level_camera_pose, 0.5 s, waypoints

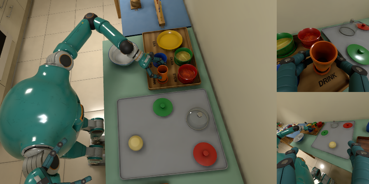R -278 637 81, 61 50 61, 54 30 -78, 126, tips 0 -75 146, 12 74 147, -12 74 147. L 41 879 573, 76 57 -32, -39 -1 -92, 49, tips 0 34 145, 12 -32 147, -12 -32 147. Base. Camera 1761, -9 88 46, 100 10 0
R431659270561550561554530422126t500500500i500500500m500500500 L510720393576557468461499408049t500500500i500500500m500500500 B500500500

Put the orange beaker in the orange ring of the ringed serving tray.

L510723393576557468461499408034t500489498i500509499m500508499
